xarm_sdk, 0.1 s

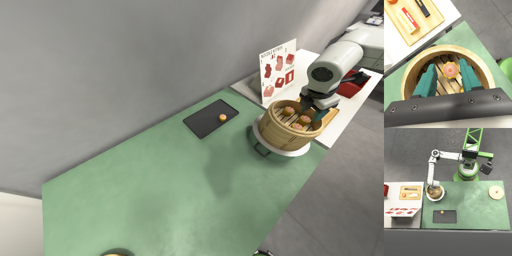R 644 -400 222, -10 -47 -87, -98 21 0, 45. Base. Head -24 52. Camera 511 164 577, 56 -25 -79, -41 -91 0
arm.set_servo_cartesian([643.9, -400.1, 222.4, -179.9, -29.0, -102.0])
arm.set_gripper_position(410)
base.move(0.0, 0.0, 0.0)
head.move(-23.9, 52.1)

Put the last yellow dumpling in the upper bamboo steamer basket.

arm.set_servo_cartesian([658.8, -388.3, 261.1, -180.3, -28.4, -97.3])
base.move(0.2, 0.3, 0.0)
head.move(-23.7, 52.1)
